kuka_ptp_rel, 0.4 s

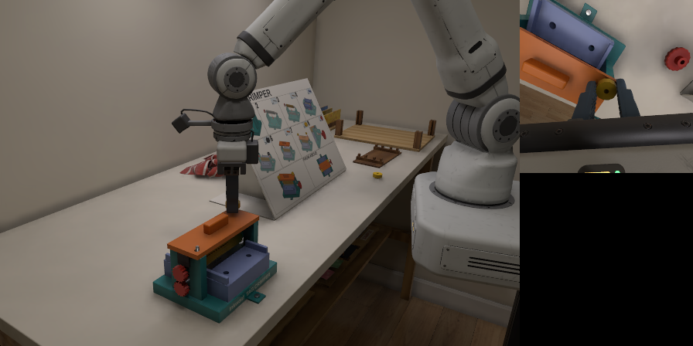R joints -33 30 106 0 45 13, 493 283 122, 0 0 -100, 35 -94 0, 25. Torso joints 481. Base. Camera 234 951 437, 28 -90 -34, -95 -30 2

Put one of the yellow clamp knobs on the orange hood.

PTP_REL {A1 0.07, A2 -0.03, A3 0.09, A4 0.08, A5 -0.15, A6 46.27}
GRIP(0.2)
